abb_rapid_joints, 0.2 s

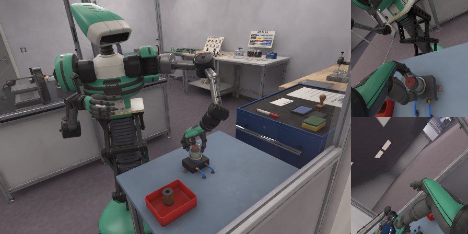R joints 7 10 -20 137 33 -47 73, 421 37 353, 16 99 -4, 98 -15 8, 96, tips 15 -12 123, 21 106 124, 4 106 125, -13 107 122, -28 104 102. L joints 96 59 -114 75 132 -86 -121, 431 332 93, 0 -1 -100, 61 79 -1, 48, tips 17 -16 124, 23 -80 125, 5 -77 125, -10 -42 56, -22 -41 51. Torso joints 330. Base. Camera 1205 127 611, -90 15 -41, 20 98 -7
T_ROB_R: MoveAbsJ [7.4,9.7,-20.1,137.2,33.3,-47.3,73.0], vmax, fine, tool0;
T_ROB_R: g_MoveTo 96.0;
T_ROB_R: Set_thumb [15.0,-12.1,123.1];
T_ROB_R: Set_index [21.1,105.7,124.2];
T_ROB_R: Set_middle [4.0,106.3,125.3];
T_ROB_R: Set_ring [-12.5,106.7,121.6];
T_ROB_R: Set_little [-28.1,104.4,102.2];
T_ROB_L: MoveAbsJ [95.7,58.7,-114.4,74.9,132.0,-86.3,-120.7], vmax, fine, tool0;
T_ROB_L: g_MoveTo 47.8;
T_ROB_L: Set_thumb [17.0,-15.6,124.3];
T_ROB_L: Set_index [23.0,-79.8,125.5];
T_ROB_L: Set_middle [5.0,-77.0,125.4];
T_ROB_L: Set_ring [-10.1,-42.2,56.1];
T_ROB_L: Set_little [-22.0,-41.5,50.9];
Set_torso [330.2];
Set_base [0.0,0.0,0.0];

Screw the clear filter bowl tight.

T_ROB_R: MoveAbsJ [7.2,9.8,-20.2,137.3,33.3,-47.2,73.0], vmax, fine, tool0;
T_ROB_R: Set_thumb [14.9,-12.0,123.1];
T_ROB_L: MoveAbsJ [95.8,51.0,-115.5,71.2,125.0,-97.1,-140.4], vmax, fine, tool0;
T_ROB_L: g_MoveTo 32.1;
T_ROB_L: Set_thumb [16.0,-44.6,117.3];
T_ROB_L: Set_index [22.0,-62.6,122.5];
T_ROB_L: Set_middle [5.6,-64.2,120.8];
T_ROB_L: Set_ring [-10.1,-43.2,56.1];
T_ROB_L: Set_little [-21.7,-41.4,50.7];
Set_base [-0.1,0.0,0.0];
